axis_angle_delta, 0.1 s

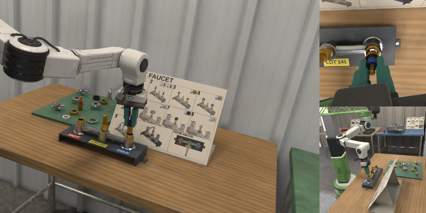R 393 -544 140, 12 -2 -99, -12 -99 1, 16. Base. Camera -639 -658 606, 94 2 -35, 7 -99 14

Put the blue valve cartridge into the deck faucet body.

position: 0.0 0.0 -0.6; gripper: 0.0
base: 0.0 0.0 0.0
